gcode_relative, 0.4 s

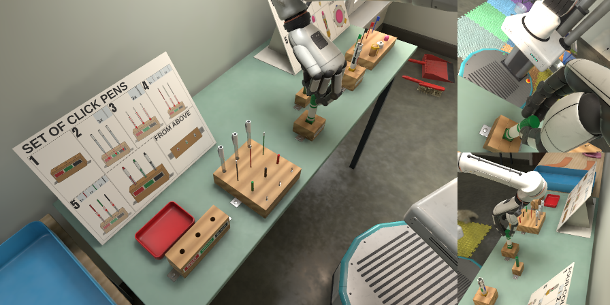R 545 236 145, 0 1 -100, -96 -27 0, 15, tips 22 48 176, 34 81 178, 9 86 177, -14 57 91, -30 56 81. Camera 55 743 733, 57 -26 -78, -47 -88 -5

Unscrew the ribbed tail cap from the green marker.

G91 G1 X-1.5 Y2.6 Z0.8 A0.2 B-0.1 C41.5 S0.5
M100 (index) -0.1 -1.0 0.0
M100 (middle) 0.0 -1.0 -0.2
M100 (ring) -0.3 0.2 -6.2
M100 (little) -0.2 1.7 -3.9
